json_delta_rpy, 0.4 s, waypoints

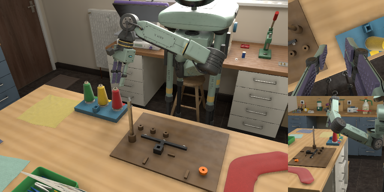R 651 -185 1113, 29 -14 -95, -39 -92 2, 32. Base. Camera 1388 294 1576, -76 -37 -53, -42 91 -3

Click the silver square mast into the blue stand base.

{"arm": {"position": {"x": 118.2, "y": 111.5, "z": 43.3}, "rotation": {"roll": 0.5, "pitch": -1.1, "yaw": 22.3}}, "base": {"forward": 0.0, "left": -0.2, "turn_left": 0.0}}
